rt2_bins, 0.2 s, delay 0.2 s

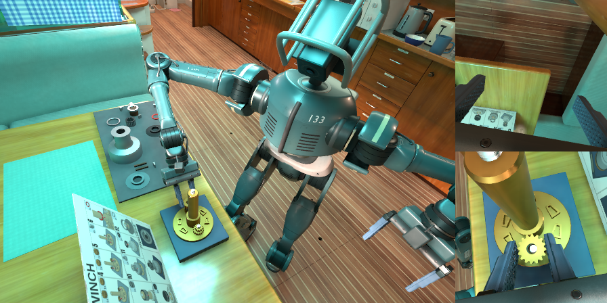R 412 -167 99, 24 52 -82, 91 -41 1, 33. L 317 358 253, 29 -18 -94, 50 86 -1, 110. Base. Camera 751 174 772, -62 -39 -68, -60 80 9

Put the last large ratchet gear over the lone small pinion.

0 128 128 124 128 128 128 252 128 128 128 128 128 128 0 128 128 128
